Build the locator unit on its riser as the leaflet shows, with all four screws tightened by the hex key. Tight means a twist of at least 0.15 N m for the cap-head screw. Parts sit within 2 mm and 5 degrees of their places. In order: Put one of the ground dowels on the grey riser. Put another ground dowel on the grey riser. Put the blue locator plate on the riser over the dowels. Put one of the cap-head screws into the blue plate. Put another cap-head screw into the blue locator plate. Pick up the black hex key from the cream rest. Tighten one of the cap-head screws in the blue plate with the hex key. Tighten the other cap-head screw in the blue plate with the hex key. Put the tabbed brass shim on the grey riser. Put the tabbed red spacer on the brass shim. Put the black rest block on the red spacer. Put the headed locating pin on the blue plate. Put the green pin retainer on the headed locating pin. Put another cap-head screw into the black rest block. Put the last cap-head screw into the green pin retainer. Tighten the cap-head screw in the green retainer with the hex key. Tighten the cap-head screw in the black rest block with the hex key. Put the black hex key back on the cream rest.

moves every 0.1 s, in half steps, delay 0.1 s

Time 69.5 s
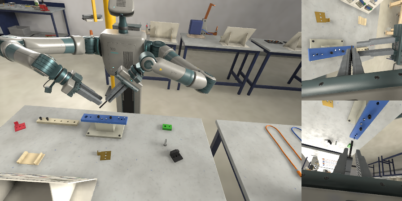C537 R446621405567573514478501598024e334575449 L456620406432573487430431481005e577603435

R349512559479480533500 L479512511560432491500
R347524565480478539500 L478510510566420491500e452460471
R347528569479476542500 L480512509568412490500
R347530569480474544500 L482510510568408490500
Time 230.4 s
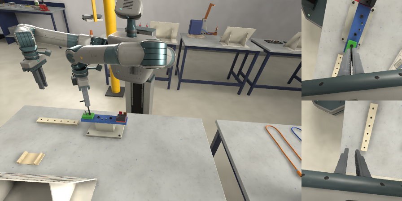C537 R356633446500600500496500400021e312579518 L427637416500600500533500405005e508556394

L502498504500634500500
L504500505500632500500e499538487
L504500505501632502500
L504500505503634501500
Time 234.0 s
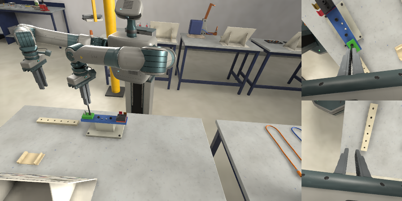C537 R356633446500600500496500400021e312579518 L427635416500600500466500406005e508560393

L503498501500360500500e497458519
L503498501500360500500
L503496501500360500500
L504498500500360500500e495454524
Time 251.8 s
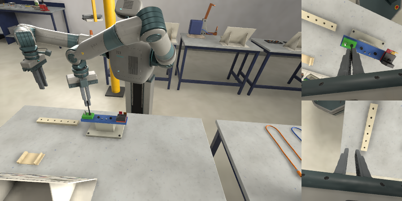C537 R356633446500600500496500400021e312579518 L427637415500600500589500546005e504533408

L503500501
L503494501
hold
hold
hold
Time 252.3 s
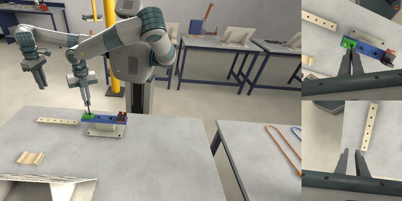C537 R356634446500600500496500400021e312579518 L427637415500600501589500546005e505533408

hold
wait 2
L503500501
L503502501
L503506501
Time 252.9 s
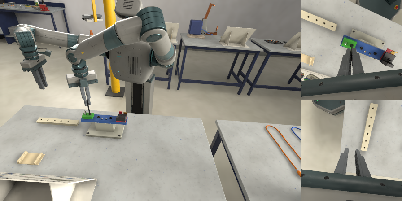C537 R356633446500600500496500400021e312579518 L427636415500600500589500546005e505533408

L503510501
hold
hold
hold
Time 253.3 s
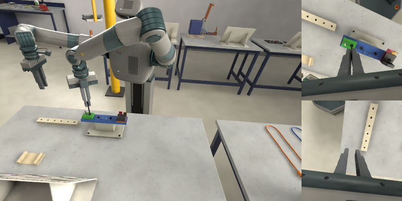C537 R356633446500600500496500400021e312579518 L427638415500600500589500546005e504534408

hold
L502498504500542500500e499516487
L502498504500584500500
L500498504500620500500
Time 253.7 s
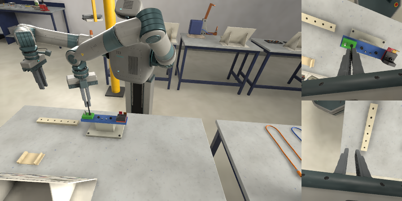C537 R356633446500600500496500400021e312579518 L427638415500600500593500536005e504534407

L502498504501630502500e511556460
L502498504503632501500
L502498504503632501500
L500498504502634499500e505554467
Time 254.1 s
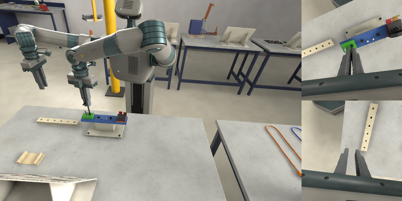C537 R356633446500600500496500400021e312579518 L427638415500600499593500464005e506542402

L500498504500634500500
L502500504500634500500e502548475
L502500504501632502500
L502500504503632501500e504548479
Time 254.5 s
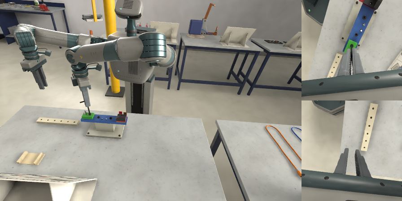C537 R356633446500600500496500400021e312579518 L427638416500600499541499409005e507550397

L502500504503634501500
L502500504503634501500
L502500504501634502500e499544483
L502500505501634502500
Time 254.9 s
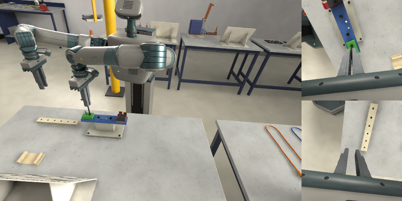C537 R356633446500600500496500400021e312579518 L427638416500600500466500406005e507557394

L502500505501634502500
L504500505501634502500e499540487
L503500503500632500500
L503500503500632500500
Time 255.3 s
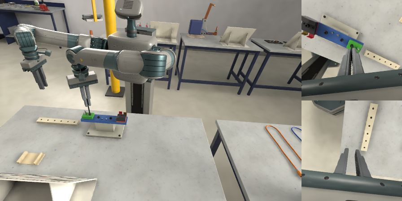C537 R356633446500600500496500400021e312579518 L427638416500600500410500456005e508564391

L503500503500634500500e498536490
L503500503503634501500
L503500501503634501500
L503500501503634501500e499532492
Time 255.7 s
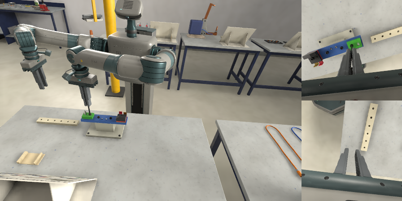C537 R356633446500600500496500400021e312579518 L427638416500600499405500531005e507569390

L503500501500634500500
L503500501501634502500
L503500501501632502500
L503500501501624502500e496530495
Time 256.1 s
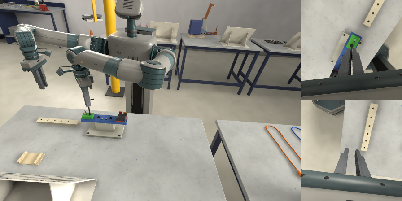C537 R356633446500600500496500400021e312579518 L427638416500600500454501589005e507574389

L503498501501610502500
L501490502500576500500
L501482502500534500500
L501482502500480500500
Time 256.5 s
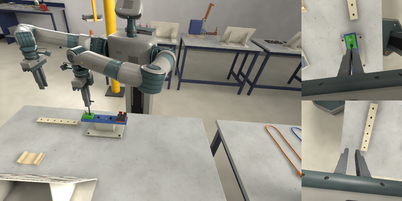C537 R356633446500600500496500400021e312579518 L427638416500600500510500599005e507578388

L503488503501434502500e503482503
L505496502501396502500e506476504
L505498502500376500500
L503498501500366500500
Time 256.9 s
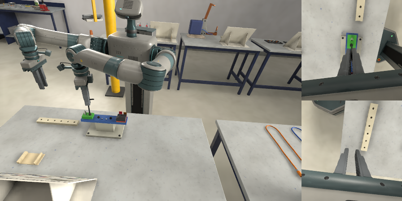C537 R356633446500600500496500400021e312579518 L427636416500600500473500596005e507575388

L501498502500362500500e501472506
L501496502500360500500
L501498502500360500500
L502498504500360500500e500468509
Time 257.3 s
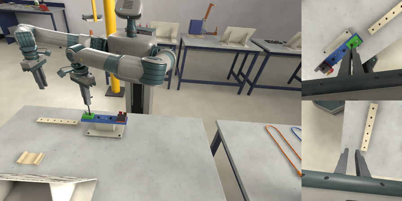C537 R356633446500600500496500400021e312579518 L427636416500600500412500548005e508570389

L502498504500360500500
L501498502500360500500
L501496502500360500500e498464512
L503498501500360500500
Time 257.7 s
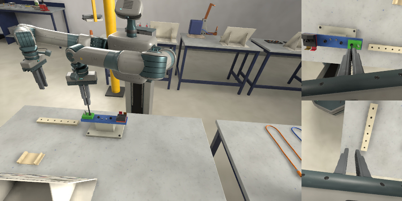C537 R356633446500600500496500400021e312579518 L427636416500600500405500470005e508564391

L502496499500360500500e498458516
L503498501500360500500
L502498499500360500500
L502498499500360500500e495460518
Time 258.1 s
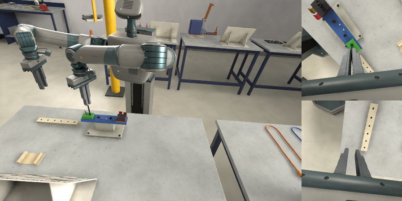C537 R356633446500600500496500400021e312579518 L427636416500600500456500410005e508558393

L502498499500360500500
L502496499500360500500e493452525
L503498501500360500500
L504498500500360500500
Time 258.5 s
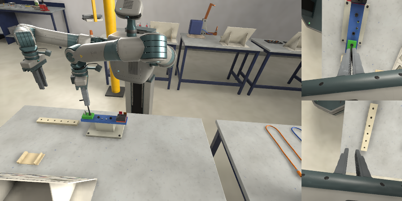C537 R356633446500600500496500400021e312579518 L426636416500600500535500406005e508550397

L504498500500360500500e492454527
L504498500500360500500
L503498501500360500500e487448536
L503498501500360500500
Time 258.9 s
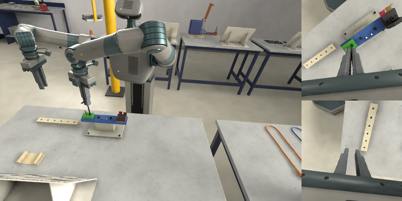C537 R356633446500600500496500400021e312579518 L427636415500600500592500461005e507542401

L504496500498364501500
L504496500498388501500e487458534
L505498502498418501500
L503500503501452502500
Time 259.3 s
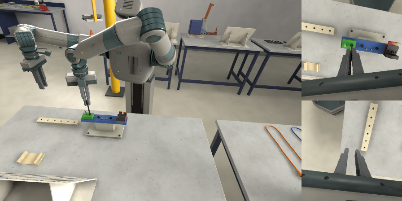C537 R356633446500600500496500400021e312579518 L427636415500600500595500533005e504534408

L503502501
L503502501
hold
hold
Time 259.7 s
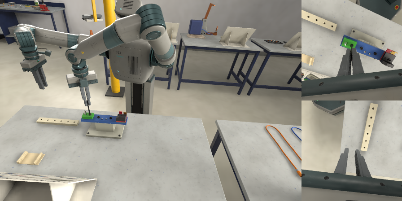C537 R356633446500600500496500400021e312579518 L427636415500600500589500546005e504532409

hold
L503500503
L503504501
L503508501
L503510501
hold
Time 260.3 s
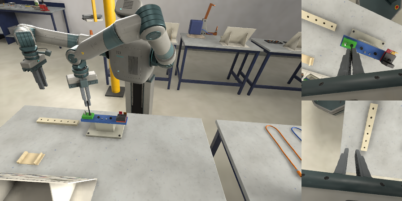C537 R356633446500600500496500400021e312579518 L427637415500600500589500546005e504532409

hold
L503500501
L503494501
hold
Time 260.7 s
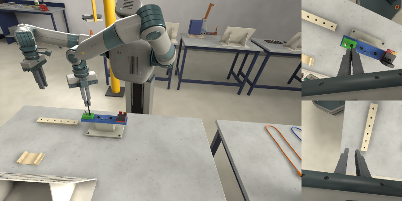C537 R356633446500600500496500400021e312579518 L427637415500600500589500546005e504532409

hold
hold
hold
hold
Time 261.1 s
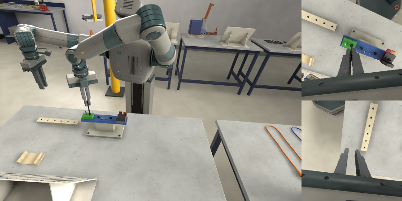C537 R356633446500600500496500400021e312579518 L427637415500600500589500546005e504532409

hold
L504500500
L504502500
L504506500
L503510501
hold
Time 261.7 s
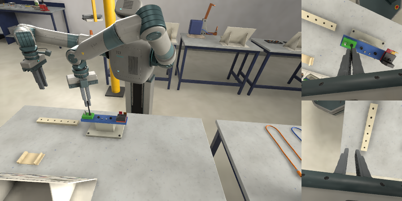C537 R356633446500600500496500400021e312579518 L427637415500600500589500546005e504532409

hold
hold
hold
L502498504500540500500e498516490
L500498504500580500500
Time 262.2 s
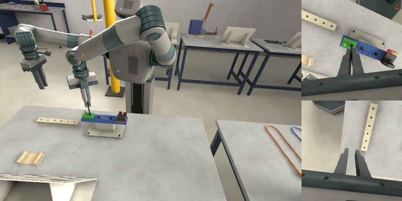C537 R356633446500600500496500400021e312579518 L427638415500600500589500546005e504533409

L500498504500614500500
L502498504500624500500e510554458
L502500504503626501500
L502500504503626501500e508552464
